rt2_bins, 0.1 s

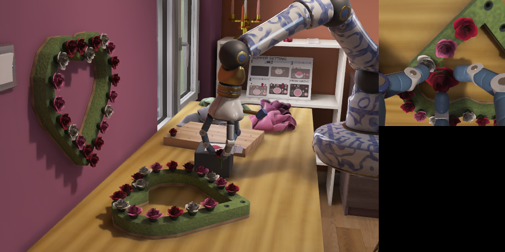R 476 411 142, 10 -1 -100, 52 86 4, 32, tips 0 -25 146, 20 12 146, -20 12 146. Base. Camera 300 1563 529, 21 -94 -27, -97 -23 1

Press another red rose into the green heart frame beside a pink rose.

0 122 147 127 128 128 129 224 128 128 128 128 128 128 128 128 128 128 128 128
